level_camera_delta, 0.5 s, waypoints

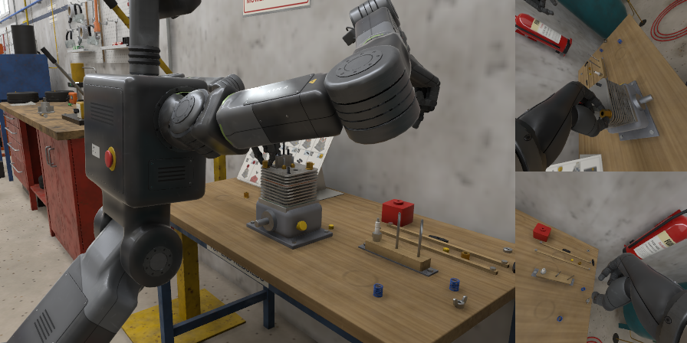R 301 120 871, 0 100 0, 93 0 37, 15, tips 15 26 124, 15 68 125, 6 43 74, -10 41 66, -21 40 59. L 21 265 1173, 15 97 21, -78 -1 63, 4, tips 15 -33 123, 16 -60 124, 6 -44 71, -10 -40 63, -21 -39 57. Base. Camera 1233, 0 24 97, 100 1 0

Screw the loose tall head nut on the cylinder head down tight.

R500500500t500500500i500500500m500500500r500500500l500500500 L500500500500600500496t501487496i502513496m500500495r500500495l500499496 B500500500
